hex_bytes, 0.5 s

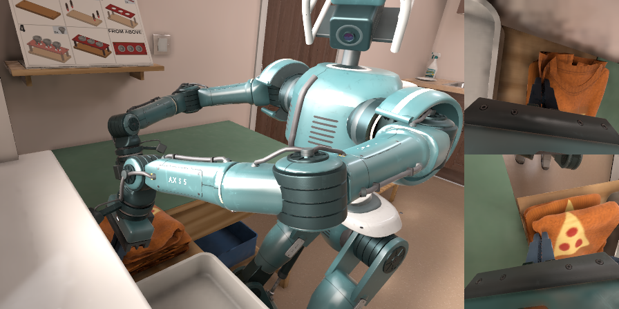R -213 450 685, 22 94 -24, 64 -33 -69, 3. L -206 448 481, -33 94 -1, -62 -21 76, 4. Base. Camera 516, 3 39 92, 100 -7 0

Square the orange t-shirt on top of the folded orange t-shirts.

8267F97FC800800800FFF7E57FF802800800800FFF800800800
